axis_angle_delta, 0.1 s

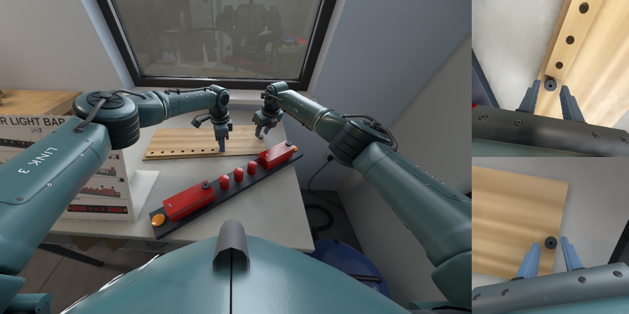R 678 -129 43, 22 10 -97, 43 -90 0, 36. L 597 48 40, 0 0 -100, 98 18 0, 35. Base. Head -1 46. Camera 110 -2 474, 70 -1 -72, -2 -100 0

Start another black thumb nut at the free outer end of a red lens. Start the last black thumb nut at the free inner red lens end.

right position: 0.0 0.0 -1.3
left position: 0.0 -0.1 -1.3; rotation: 0.13 0.51 -0.85 0.1
base: 0.0 0.0 0.0
